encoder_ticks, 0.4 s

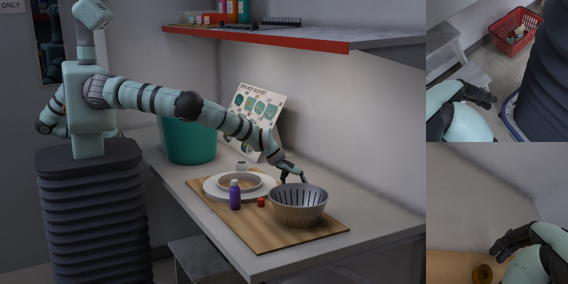R joints 69 64 -94 64 71 -48 92, 589 -480 895, 1 0 -100, 79 -62 0, 41, tips 13 13 105, 20 66 106, 6 66 106. L joints -42 23 -2 125 72 -88 24, 87 243 770, -54 -35 -77, -84 22 49, 81, tips 13 10 103, 18 -89 104, 3 -90 105. Torso joints 319. Base. Camera -94 -1700 1501, 30 91 -29, 94 -33 -5
2831,2775,976,2782,2858,1503,3092,41,13,13,105,20,66,106,6,66,106,1573,2312,2029,3470,2862,1045,2317,81,13,10,103,18,-89,104,3,-90,105,319,0,0,2048

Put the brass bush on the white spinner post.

2814,2757,977,2757,2843,1521,3092,29,13,19,104,20,61,105,6,60,105,1573,2312,2029,3470,2862,1045,2317,81,13,10,103,18,-89,104,3,-90,105,319,0,0,2048
